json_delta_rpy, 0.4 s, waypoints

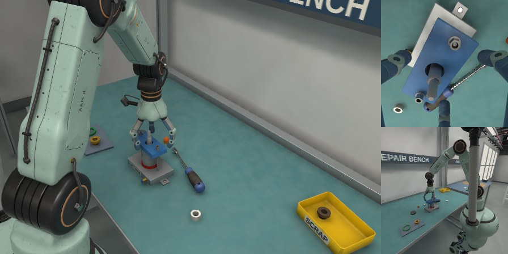R 356 191 974, 0 -1 -100, 100 -5 0, 95, tips 0 -55 147, 48 28 147, -48 28 147. Base. Camera -145 -513 1591, 57 61 -55, 74 -67 3

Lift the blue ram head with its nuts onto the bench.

{"arm": {"position": {"x": 0.3, "y": 0.1, "z": -5.0}, "rotation": {"roll": 0.1, "pitch": -0.1, "yaw": 0.0}, "grip": 0.59, "thumb": {"thumb_x": 0.0, "thumb_y": 8.5, "thumb_z": 0.0}, "index": {"index_x": -7.0, "index_y": -4.0, "index_z": 0.0}, "middle": {"middle_x": 7.5, "middle_y": -4.0, "middle_z": 0.0}}}
